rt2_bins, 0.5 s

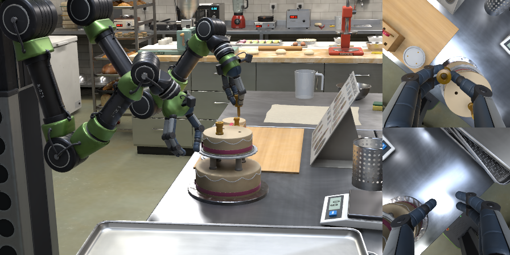R 519 -251 209, 26 -22 -94, -65 -76 0, 36, tips 0 -27 145, 12 26 147, -12 26 146. L 605 101 265, 20 20 -96, 58 -81 -4, 8, tips 0 13 145, 12 -13 147, -12 -11 146. Base. Camera 849 -1681 656, -21 94 -26, 98 21 -2

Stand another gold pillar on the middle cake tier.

0 128 127 128 128 128 128 181 128 128 128 128 128 128 128 128 128 139 61 123 127 128 123 255 128 128 128 128 128 128 128 128 128 128 128 128
